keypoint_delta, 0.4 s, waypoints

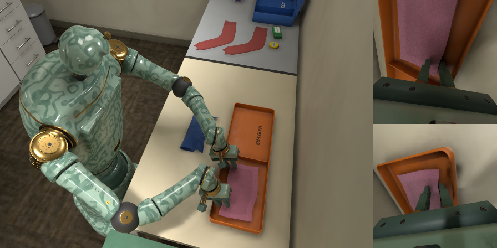R 134 1065 444, 40 91 -11, -88 41 23, 22. L 182 1065 612, 40 91 -11, -88 42 23, 22. Base. Camera 1091, -1 78 62, 100 1 0

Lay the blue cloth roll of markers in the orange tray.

R496493501501500500501500500 L496494500500500501500500501 B500499500
